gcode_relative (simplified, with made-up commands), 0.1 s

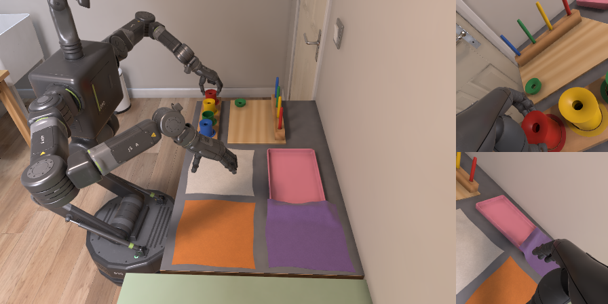R 530 -262 212, 0 0 -100, 97 26 0, 96, tips 15 -12 123, 21 106 124, 4 106 125, -13 107 122, -28 104 102. L 395 373 81, 0 1 -100, -98 -17 -1, 47, tips 15 -15 124, 23 -77 125, 6 -76 125, -10 -43 56, -22 -41 51. Base. Camera 696 -934 891, -13 73 -67, 99 14 -4

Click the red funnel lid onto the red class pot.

T1 G91 G1 X-0.3 Y-0.2 Z0.1
T2 G91 G1 X0.2 Y0.0 Z-2.1 A0.0 B0.0 C0.0 S32.3
